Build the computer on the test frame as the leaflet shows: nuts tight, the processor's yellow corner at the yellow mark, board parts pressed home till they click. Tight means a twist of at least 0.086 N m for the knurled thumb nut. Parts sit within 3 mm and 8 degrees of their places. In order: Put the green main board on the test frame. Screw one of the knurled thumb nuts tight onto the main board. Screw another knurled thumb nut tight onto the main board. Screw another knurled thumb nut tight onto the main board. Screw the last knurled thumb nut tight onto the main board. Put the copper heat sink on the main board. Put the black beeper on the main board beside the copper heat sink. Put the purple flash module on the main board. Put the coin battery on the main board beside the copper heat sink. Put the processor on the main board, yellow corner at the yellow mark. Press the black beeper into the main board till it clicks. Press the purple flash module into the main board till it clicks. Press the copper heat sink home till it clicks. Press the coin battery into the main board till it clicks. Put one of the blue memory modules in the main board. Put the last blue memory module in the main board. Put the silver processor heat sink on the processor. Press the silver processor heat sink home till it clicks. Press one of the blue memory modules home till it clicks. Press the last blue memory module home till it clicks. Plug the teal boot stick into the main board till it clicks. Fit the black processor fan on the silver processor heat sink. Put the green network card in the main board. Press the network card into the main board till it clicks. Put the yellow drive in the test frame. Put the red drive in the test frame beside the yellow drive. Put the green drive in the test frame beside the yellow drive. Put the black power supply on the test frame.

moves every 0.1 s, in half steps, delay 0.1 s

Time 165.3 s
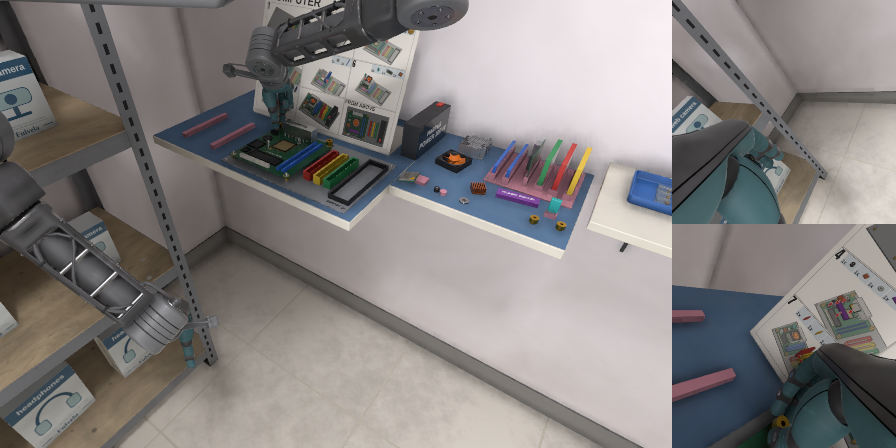C540 R467612483501600500493500600011t515534625i523559625m506561625r490540566e539525414 L427682376500600500534500406096t515512623i521394624m504394625r487393622e387558360

R500500500499540502500t501511497i499497499m500495498r500500499
R498500499499586502500t502521492i499492497m500491496r500500497e439534494
R499500502500606500500t502520492
R501500502501616498500t502520491i499492496m499488494r500500497e391528498
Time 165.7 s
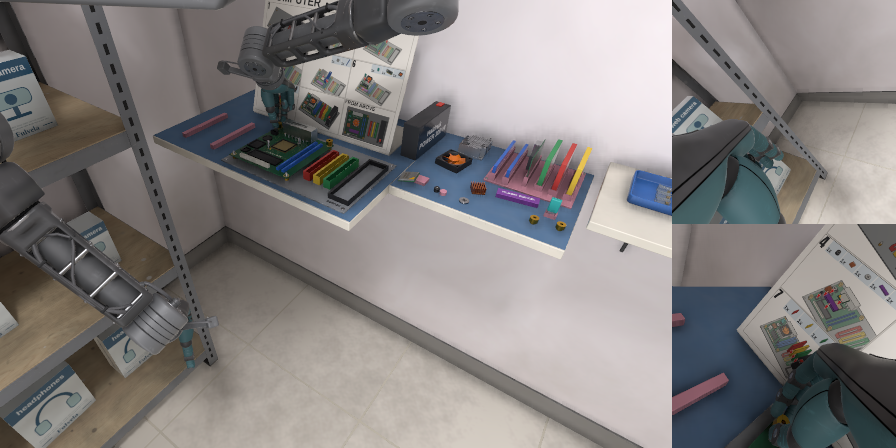C540 R467612483499600499541501591006t515537624i523556624m507561625r490540563e529530413 L427682376500600500534500406096t515512623i521394624m504394625r487393622e387558360

R504500501501614498500t503518493i499495498r500500497
R504500501501602498500t504515494i499497499m499489495
R504500499499582498500t506515494r500500497e401484505
R505500495499548498500t508518493i499497499m500488495r500501497
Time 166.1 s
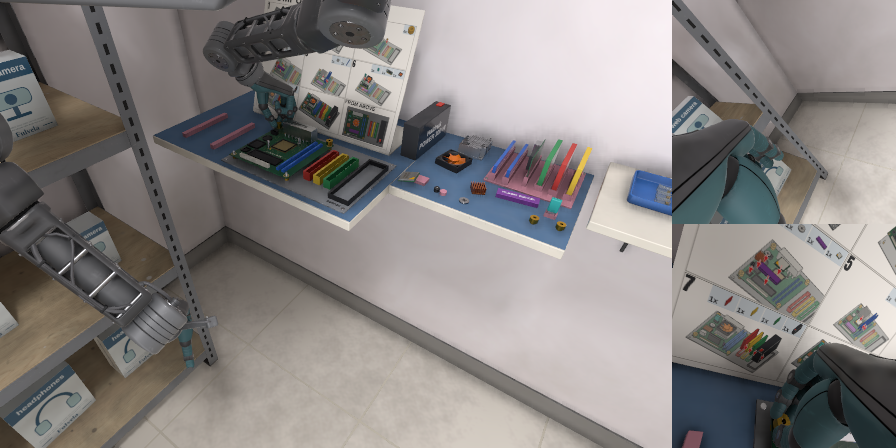C540 R467612484499600500591501541005t513538623i523555624m506562625r490540560e506531414 L427682376499600500534500406096t515512623i521394624m504394625r487393622e387559360

R505500495501518498500t506520492i499495498m500485493
Rt504521491i498494498m499483492r500501498
Rr500501498
Rt503517493i498495498m499486493
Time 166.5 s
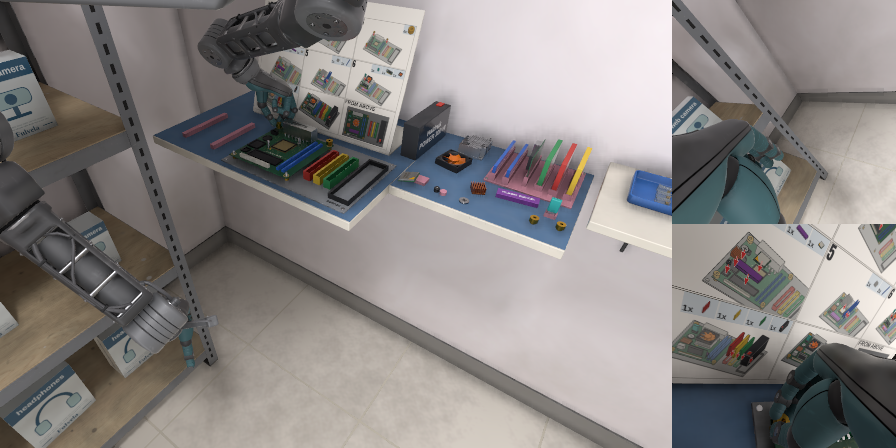C540 R467611484499600501594500534004t515539623i523554624m505562625r490542557e503530414 L427682376500600500534500406096t515512623i521394624m504394625r487393622e387558360

R508502494498494499500t501506498i500498499m501495498r500500501
R507502496498486499500t500498500i501501499m502502500
R507502496499466498500t500496500i500503500m501504500
R505502497501442498500i500504500m501504500
